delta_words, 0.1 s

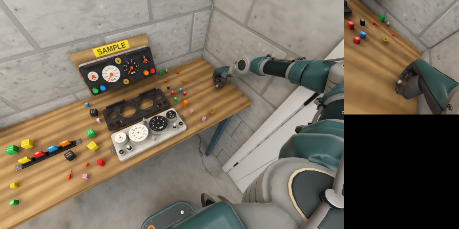R 239 574 589, 0 100 0, -48 0 88, 11, tips 15 28 124, 15 65 125, 6 43 74, -10 40 66, -21 39 60. Base. Camera 599, 0 82 57, 100 0 0

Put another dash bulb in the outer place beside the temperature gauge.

R right 0 close 5t500504500i501495500m500500499r500500500l500500500 B500500500
